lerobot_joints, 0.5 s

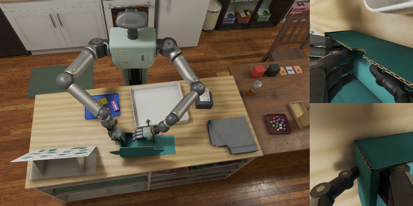R joints 104 31 -121 96 -46 6 66, 604 -105 33, 18 28 -94, -3 96 28, 4, tips 0 -11 144, 23 10 147, 0 10 147, -23 11 147. L joints 71 37 -80 86 -49 17 48, 601 5 59, 6 -76 -65, 3 65 -76, 25, tips 0 23 145, 23 -21 146, 0 -21 146, -23 -21 146. Torso joints 686. Base. Camera 1189 32 1584, -49 7 -87, 6 100 4
{"right_j1.pos": 103.6, "right_j2.pos": 31.4, "right_j3.pos": -120.7, "right_j4.pos": 95.8, "right_j5.pos": -45.9, "right_j6.pos": 6.2, "right_j7.pos": 65.6, "right_grip.pos": 3, "right_thumb_x.pos": 0.0, "right_thumb_y.pos": -11.2, "right_thumb_z.pos": 143.9, "right_index_x.pos": 23.0, "right_index_y.pos": 10.1, "right_index_z.pos": 147.0, "right_middle_x.pos": 0.0, "right_middle_y.pos": 10.3, "right_middle_z.pos": 147.2, "right_ring_x.pos": -23.0, "right_ring_y.pos": 10.8, "right_ring_z.pos": 147.1, "left_j1.pos": 71.2, "left_j2.pos": 36.7, "left_j3.pos": -79.9, "left_j4.pos": 86.1, "left_j5.pos": -48.5, "left_j6.pos": 16.6, "left_j7.pos": 48.0, "left_grip.pos": 20, "left_thumb_x.pos": 0.0, "left_thumb_y.pos": 22.6, "left_thumb_z.pos": 144.9, "left_index_x.pos": 23.0, "left_index_y.pos": -20.6, "left_index_z.pos": 146.3, "left_middle_x.pos": 0.0, "left_middle_y.pos": -20.5, "left_middle_z.pos": 146.3, "left_ring_x.pos": -23.0, "left_ring_y.pos": -20.6, "left_ring_z.pos": 146.3, "t1.pos": 685.8, "forward.pos": 0.0, "left.pos": 0.0, "turn_left.pos": 0.0}

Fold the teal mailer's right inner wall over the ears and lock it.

{"right_j1.pos": 103.6, "right_j2.pos": 31.5, "right_j3.pos": -120.7, "right_j4.pos": 95.9, "right_j5.pos": -45.8, "right_j6.pos": 6.2, "right_j7.pos": 65.5, "right_grip.pos": 0, "right_thumb_x.pos": 0.0, "right_thumb_y.pos": 5.9, "right_thumb_z.pos": 135.9, "right_index_x.pos": 23.0, "right_index_y.pos": -0.6, "right_index_z.pos": 141.9, "right_middle_x.pos": 0.0, "right_middle_y.pos": -2.7, "right_middle_z.pos": 141.2, "right_ring_x.pos": -23.0, "right_ring_y.pos": -3.5, "right_ring_z.pos": 140.2, "left_j1.pos": 69.5, "left_j2.pos": 38.3, "left_j3.pos": -79.4, "left_j4.pos": 89.8, "left_j5.pos": -47.6, "left_j6.pos": 14.6, "left_j7.pos": 48.8, "left_grip.pos": 20, "left_thumb_x.pos": 0.0, "left_thumb_y.pos": 22.4, "left_thumb_z.pos": 144.8, "left_index_x.pos": 23.0, "left_index_y.pos": -20.4, "left_index_z.pos": 146.2, "left_middle_x.pos": 0.0, "left_middle_y.pos": -20.6, "left_middle_z.pos": 146.4, "left_ring_x.pos": -23.0, "left_ring_y.pos": -20.7, "left_ring_z.pos": 146.2, "t1.pos": 685.8, "forward.pos": 0.1, "left.pos": 0.1, "turn_left.pos": 0.0}
